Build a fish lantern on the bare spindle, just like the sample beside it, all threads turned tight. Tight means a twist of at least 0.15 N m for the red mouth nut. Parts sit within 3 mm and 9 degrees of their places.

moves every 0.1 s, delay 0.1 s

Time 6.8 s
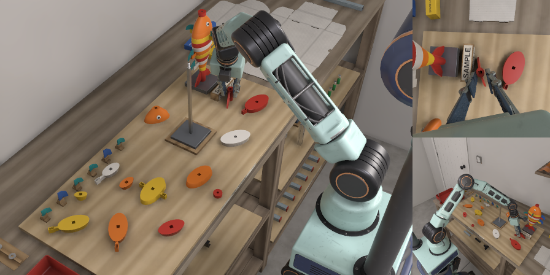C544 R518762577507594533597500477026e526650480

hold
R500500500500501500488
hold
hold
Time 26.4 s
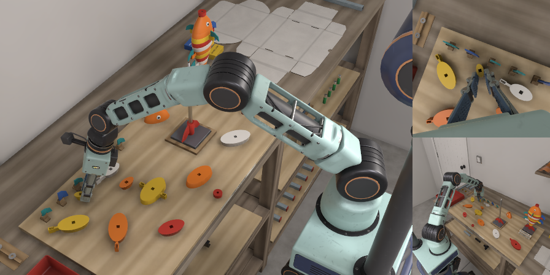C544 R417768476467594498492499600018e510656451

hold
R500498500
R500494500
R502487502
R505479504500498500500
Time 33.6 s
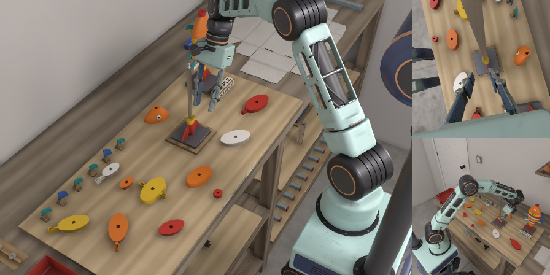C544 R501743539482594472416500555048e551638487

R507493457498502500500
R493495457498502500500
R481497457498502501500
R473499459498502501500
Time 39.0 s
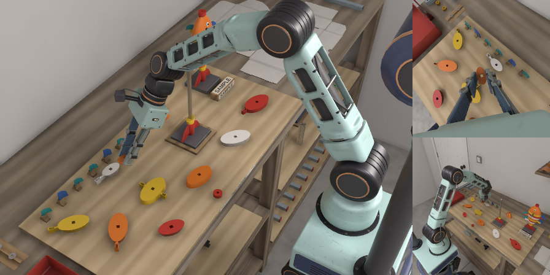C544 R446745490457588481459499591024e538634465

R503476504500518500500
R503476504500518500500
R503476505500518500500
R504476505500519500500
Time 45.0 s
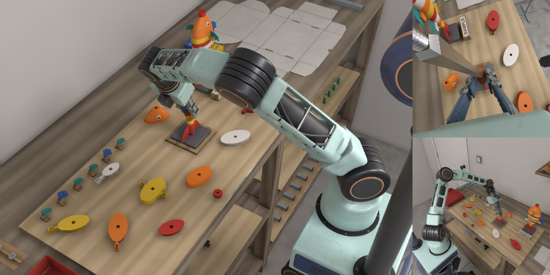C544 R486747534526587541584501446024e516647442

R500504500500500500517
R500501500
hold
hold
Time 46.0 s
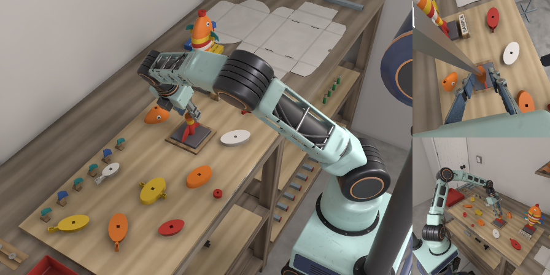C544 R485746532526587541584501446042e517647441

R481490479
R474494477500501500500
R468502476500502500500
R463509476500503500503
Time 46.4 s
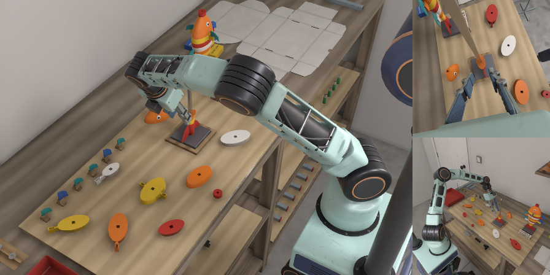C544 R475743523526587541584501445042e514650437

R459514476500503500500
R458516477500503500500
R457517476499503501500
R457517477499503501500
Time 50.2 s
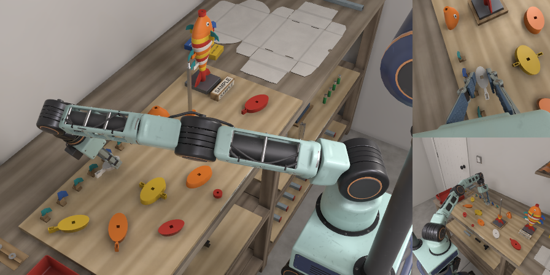C544 R432757499529588536577501436031e495688446

R525463513501498500500
R530461516501498500500
R531462516500498499500
R531463516500498499500
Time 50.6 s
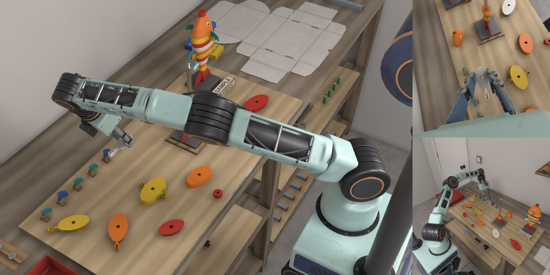C544 R444740506528588538579502438031e503667440

R531462516500498499500e520466493
R531462517500498499500e521469495
R531463517e522471498
R531462517500498499500e523472500
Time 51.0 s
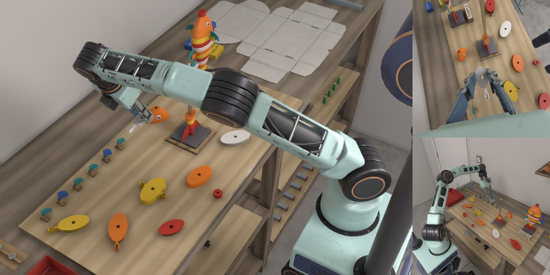C544 R458724513527588538580501441031e512652438

R530462516
R531462516501498499500
R531463517501498500500
R530463517500498500500
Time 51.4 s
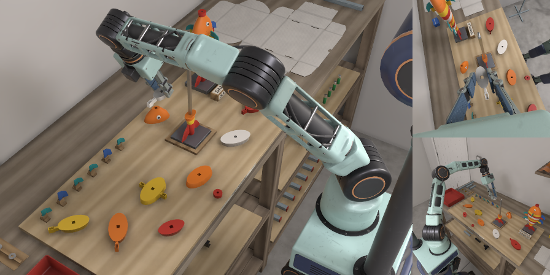C544 R472707520525588540582502444031e524640438

R529466519
R528470521500498499500
R522479523
R516487523
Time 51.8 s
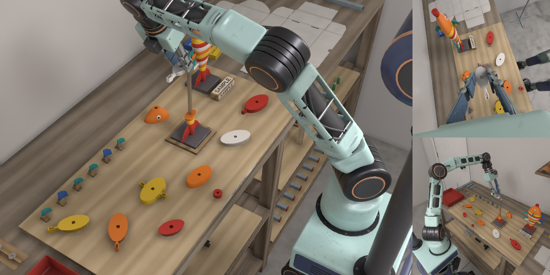C544 R483696527525588540584501446031e531635440

R509496521500499500500
R504500515
R502501507
hold
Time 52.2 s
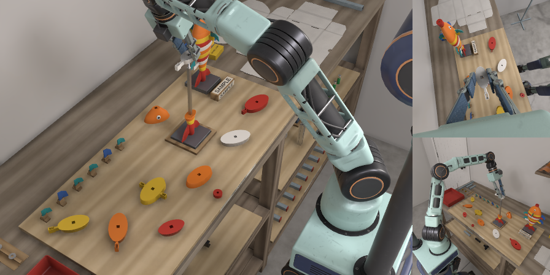C544 R487694535524588540584501446031e532634445

R500500500
hold
hold
R500502500
R500503500
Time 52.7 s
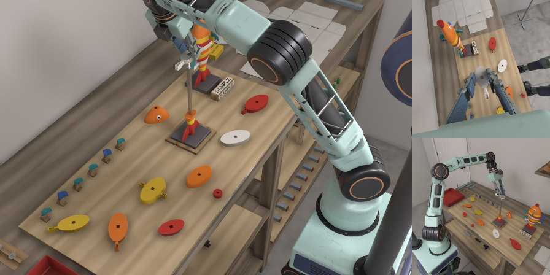C544 R487694535524588540584501446031e532634444

R500506500500501500500
R500509500
R500511500
R500512500
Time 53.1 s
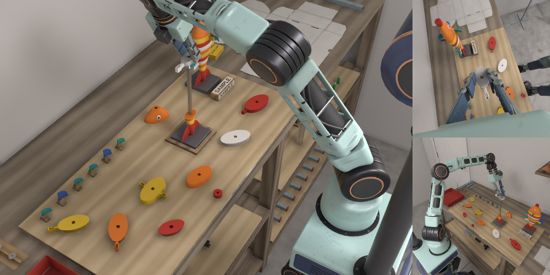C544 R487697535525588540584501446031e531634444

R500516500
R499521500
R500528500
R500534500
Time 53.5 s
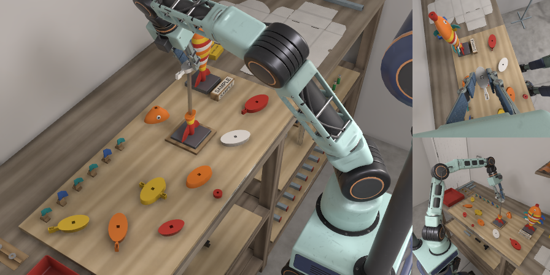C544 R487703535525588540584501446031e530635444

R500539500
R500542500
R500542500
R500542500
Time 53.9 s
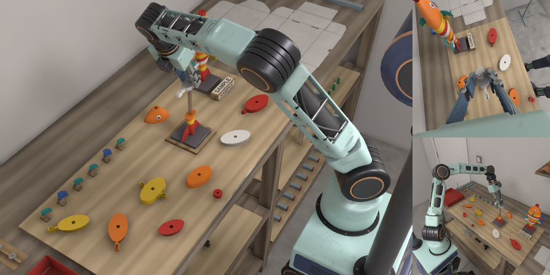C544 R487722535525588540584501446031e525639443

R500540500
R500537500
R500528500
R500520500
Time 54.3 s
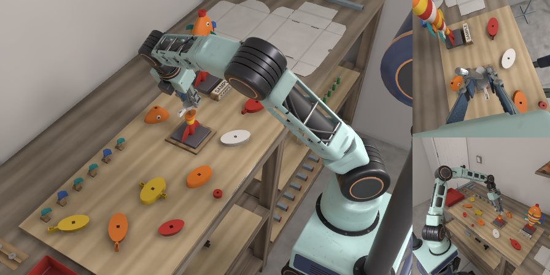C544 R486737535525588540584501446031e521643444

R500512500
R500505500500500500517
R500501500
hold
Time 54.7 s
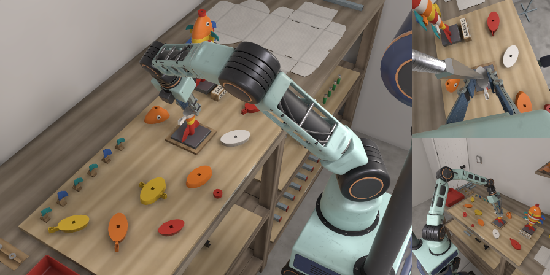C544 R486743535525588540584501446032e519645444

R500500500
hold
hold
R499496498
R497491496
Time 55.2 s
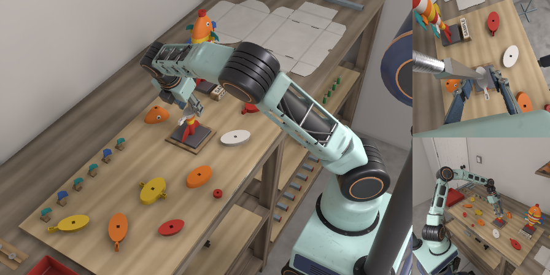C544 R486743535525588540584501446048e519645444

R495483493
R492478490
R488480489498500501500
R483486490495500503500
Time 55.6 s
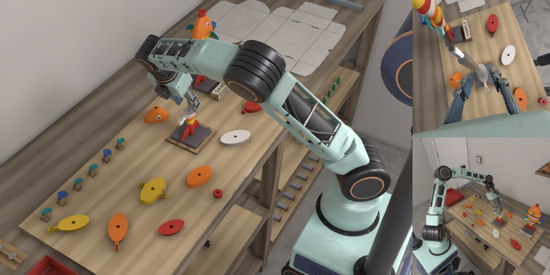C544 R483735531524589540584501446048e521642442

R477496493491500506500
R472506496488500508476
R467514498485500509500
R466518498484499509500
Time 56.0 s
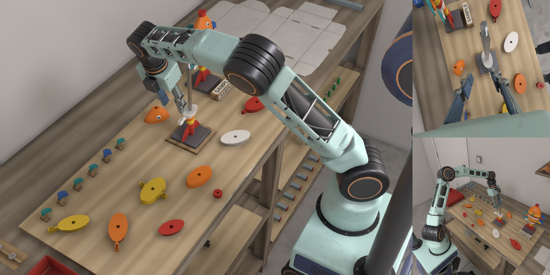C544 R471736529514596524584501446041e520644451

R466518498484499510500
R466518498484500510500
R466518499484500510500
R465519498484499511500
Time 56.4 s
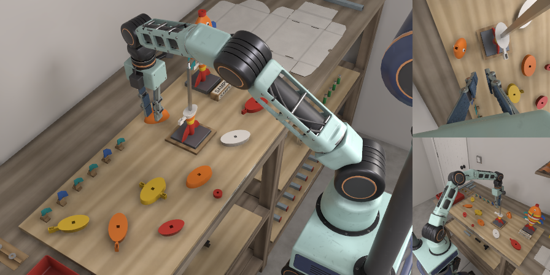C544 R458743528502600504584500446024e517651462

R466518498484500511500
R466518498485500511500
R468517499486500510500
R472515499487500509500
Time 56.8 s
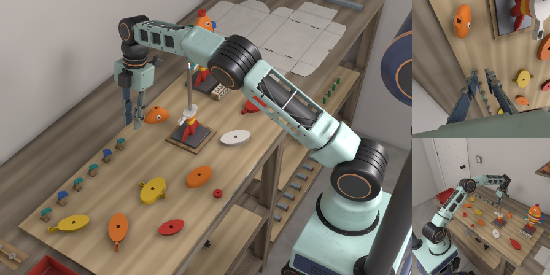C544 R444750527488597481584501447024e514663478

R480511500490500506500
R487507499494500504500
R493503499
hold
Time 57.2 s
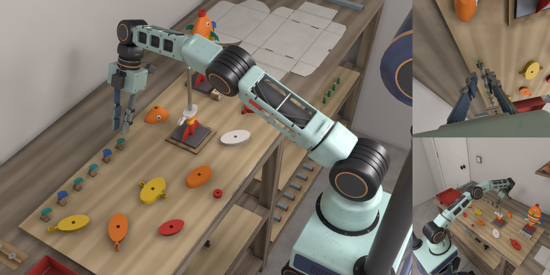C544 R436754527480593469585500447024e513677488

R500500501500500501500
hold
hold
R500503500
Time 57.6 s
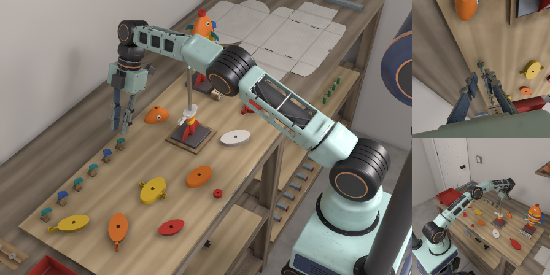C544 R436754527479593469585501447024e513677488

R500507500
R500512500
R500515500
R501515500499499499500
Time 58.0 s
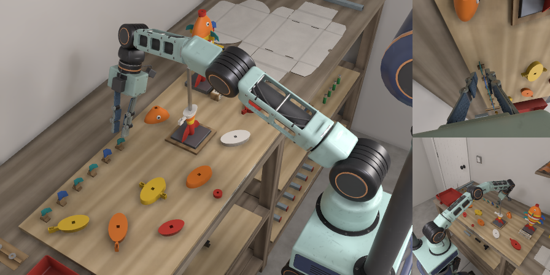C544 R436759527480593469585501447024e513679489

R501513500
R500509500
R500505499
hold
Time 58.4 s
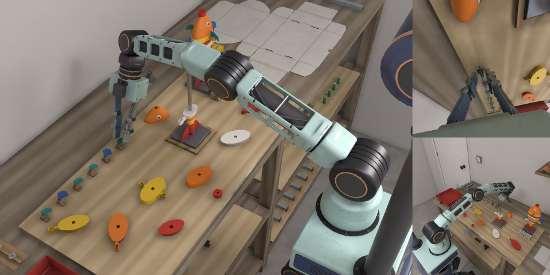C544 R436763527481593468585500448024e512681490

hold
hold
R500500500500500500475
hold
hold
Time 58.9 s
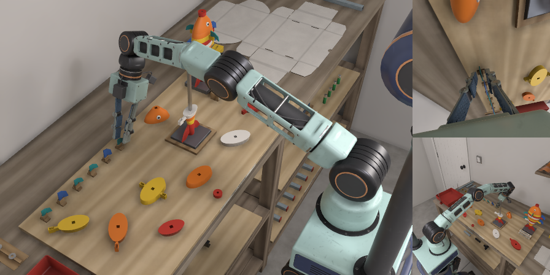C544 R436763527481593468585500448016e512681490

hold
hold
hold
hold
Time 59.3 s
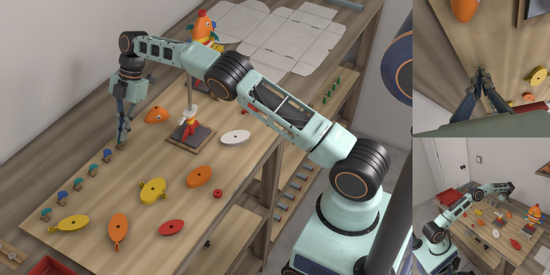C544 R436763527481593468585500448002e512681490

hold
R499499500
R499497500
R500492500
R500486500
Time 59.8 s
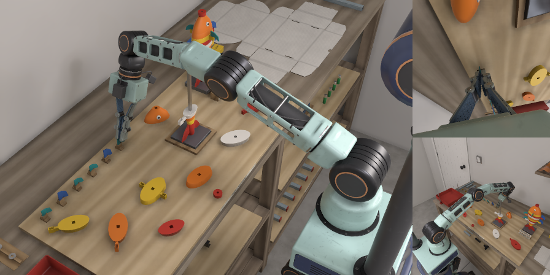C544 R436763527481593468585500448002e512681489

R500482500
R500479500
R500479500
R501483500
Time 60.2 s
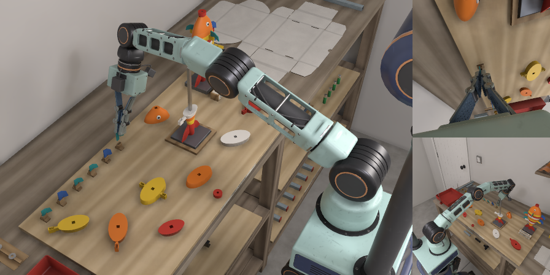C544 R436754527480593468585500447002e513678489

R500490501
hold
R500500500
hold
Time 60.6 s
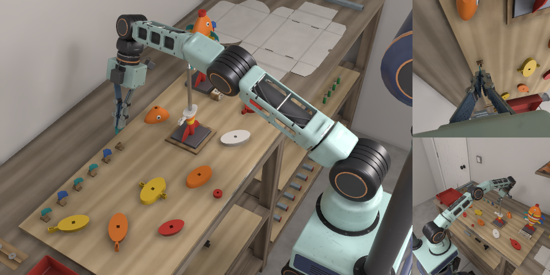C544 R436751527481593468585500447002e514678489

hold
R500499498500498500500
R501499495500495500500
R502497490500491500500
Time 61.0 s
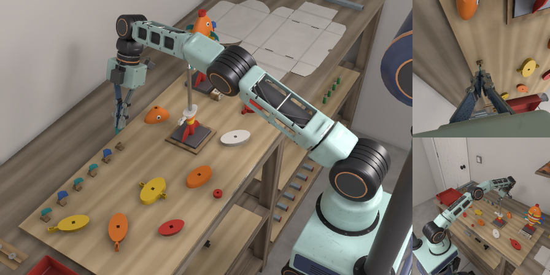C544 R436750526482593468587500450002e513678489

R504495485500487500500
R505494481500484500500
R506494479500482500500
R506493479500481500500
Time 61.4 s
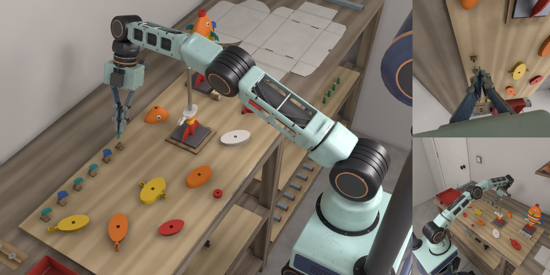C544 R438749520488593465595500468002e513677487

R506493479500481499500
R506494480500481499500
R506494480500481500500
R506493479500482500500
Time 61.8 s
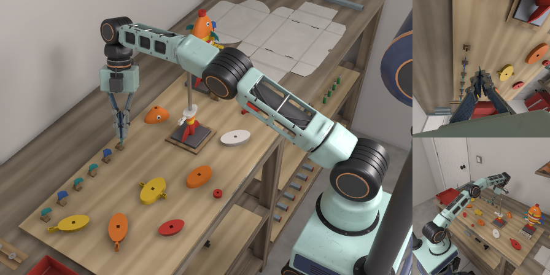C544 R440745510500593463600500499002e511675483

R506493479500482500500
R506494479500481500500e494496485
R506493480500481500500
R506493480500481499500
